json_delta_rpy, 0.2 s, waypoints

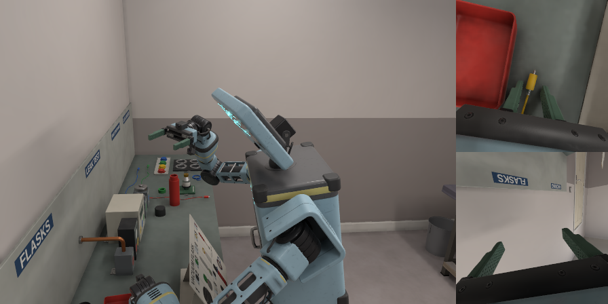R 423 -146 1396, 58 81 -7, -81 57 -11, 110. L 465 68 815, 7 -41 -91, -99 -16 0, 34. Base. Camera 228 1062 1776, -3 -95 -32, -100 2 2

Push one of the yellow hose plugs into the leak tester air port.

{"right": {"position": {"x": 0.0, "y": -0.1, "z": -0.2}}, "left": {"position": {"x": 0.0, "y": -0.1, "z": 0.0}, "grip": 0.00}, "base": {"forward": 0.0, "left": -0.1, "turn_left": 0.0}}
